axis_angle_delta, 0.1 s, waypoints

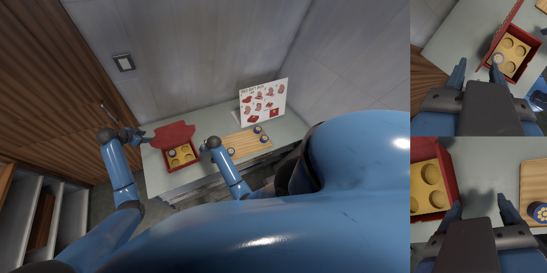R 485 -182 93, 38 3 -93, 6 -100 0, 76. L 602 137 247, 37 -47 -80, -88 -46 -13, 50. Base. Camera 95 -25 897, 50 -19 -84, -35 -94 0

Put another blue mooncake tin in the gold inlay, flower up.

right position: -1.6 -4.9 -0.3; rotation: -0.88 0.07 -0.48 0.4
left position: 0.0 0.0 0.0; rotation: -0.01 -0.07 1.00 0.5
base: 0.0 0.0 0.0
